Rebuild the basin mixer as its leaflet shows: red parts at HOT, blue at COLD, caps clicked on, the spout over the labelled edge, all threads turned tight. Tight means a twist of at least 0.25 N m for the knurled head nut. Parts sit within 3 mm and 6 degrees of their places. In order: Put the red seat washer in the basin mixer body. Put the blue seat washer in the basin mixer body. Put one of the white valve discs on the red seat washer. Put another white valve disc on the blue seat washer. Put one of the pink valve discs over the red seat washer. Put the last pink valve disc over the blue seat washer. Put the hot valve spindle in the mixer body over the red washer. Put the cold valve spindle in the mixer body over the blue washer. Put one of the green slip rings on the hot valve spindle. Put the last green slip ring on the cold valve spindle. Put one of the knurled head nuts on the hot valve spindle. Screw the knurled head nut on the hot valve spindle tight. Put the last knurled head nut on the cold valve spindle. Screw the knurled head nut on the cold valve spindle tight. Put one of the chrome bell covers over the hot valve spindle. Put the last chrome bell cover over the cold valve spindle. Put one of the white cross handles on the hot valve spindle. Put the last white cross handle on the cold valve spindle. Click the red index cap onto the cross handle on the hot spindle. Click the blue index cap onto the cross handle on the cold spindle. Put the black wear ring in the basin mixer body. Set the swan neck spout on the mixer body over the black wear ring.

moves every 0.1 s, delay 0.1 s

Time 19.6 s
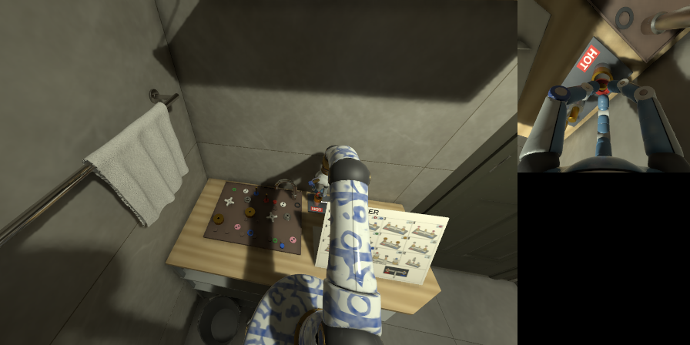C545 R583684395500600500502500600015t500484645i514507646m487507646e558584327

R502512501499500502500
R502513501
R502509501499500501500
R501506501
R500506501
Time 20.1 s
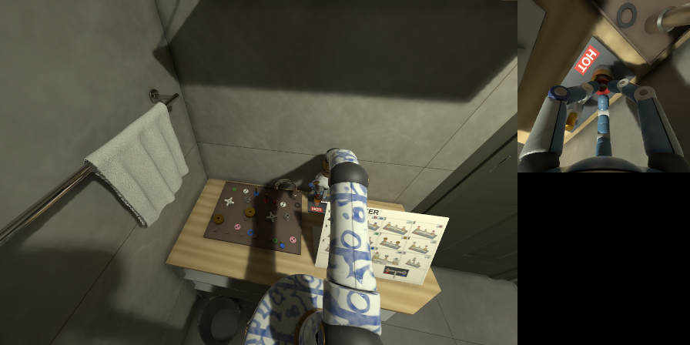C545 R583689396498600498502502600015t500484645i514507646m487507646e560589329

R499505500
R499503500
R500502500
hold
hold
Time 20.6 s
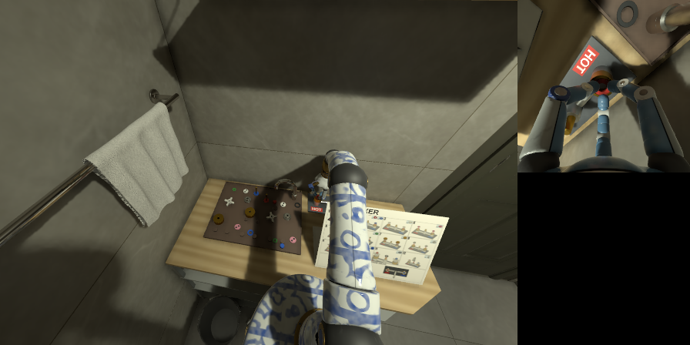C545 R583690396498600498502502600015t500484646i514507646m487507646e560590329

R500500500
hold
hold
hold
Rt500510495i486493492
